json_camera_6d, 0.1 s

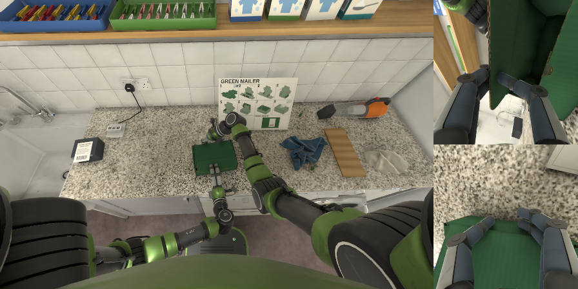R -30 -18 968, -21 29 93, 93 -24 29, 39, tips 0 -28 146, 12 27 146, -12 29 147. L -13 106 818, -17 -95 25, -4 26 96, 0, tips 0 -5 136, 12 -15 149, -12 -15 149. Base. Head 0 60. Camera 895, 0 -50 -87
{"right": {"position": [-0.030, -0.018, 0.968], "rotation": [-0.309, -0.926, 0.216, 0.927, -0.242, 0.287], "gripper": 0.039, "thumb": [0.000, -0.028, 0.146], "index": [0.012, 0.027, 0.146], "middle": [-0.012, 0.029, 0.147]}, "left": {"position": [-0.013, 0.106, 0.818], "rotation": [0.984, -0.157, 0.087, -0.043, 0.262, 0.964], "gripper": 0.000, "thumb": [0.000, -0.005, 0.136], "index": [0.012, -0.015, 0.149], "middle": [-0.012, -0.015, 0.149]}, "base": [0.000, 0.000, 0.000], "head": [-0.001, 1.046]}

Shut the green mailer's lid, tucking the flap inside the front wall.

{"right": {"position": [-0.029, -0.011, 0.968], "rotation": [-0.315, -0.922, 0.223, 0.925, -0.246, 0.288], "gripper": 0.040, "thumb": [0.000, -0.030, 0.146], "index": [0.012, 0.027, 0.146], "middle": [-0.012, 0.028, 0.146]}, "left": {"position": [-0.015, 0.103, 0.830], "rotation": [0.983, -0.162, 0.089, -0.044, 0.264, 0.963], "gripper": 0.000, "thumb": [0.000, -0.012, 0.134], "index": [0.012, 0.012, 0.136], "middle": [-0.012, 0.014, 0.135]}, "base": [0.000, 0.000, -0.001], "head": [-0.002, 1.046]}
